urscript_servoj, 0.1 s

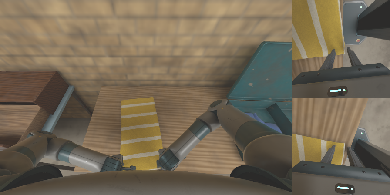R joints 52 20 -131 129 -152 81 32, 192 -100 20, 0 -1 -100, -99 -12 0, 50. L joints 31 37 -110 133 18 -89 23, 164 147 20, 0 0 -100, -99 -12 0, 50. Torso joints 894. Base. Head 0 54. Camera 127 1 830, 59 0 -81, 0 -100 0
servoj([0.9125, 0.3530, -2.2802, 2.2541, -2.6538, 1.4149, 0.5557]) # right
rq_move(155) # right
servoj([0.5394, 0.6433, -1.9172, 2.3233, 0.3107, -1.5613, 0.4061]) # left
rq_move(156) # left
set_torso([0.894])
set_base([0.000, 0.000, 0.0000])
set_head([-0.0001, 0.9407])

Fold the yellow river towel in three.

servoj([0.9081, 0.3525, -2.2814, 2.2461, -2.6574, 1.4105, 0.5537]) # right
servoj([0.5373, 0.6435, -1.9181, 2.3161, 0.3079, -1.5551, 0.4045]) # left
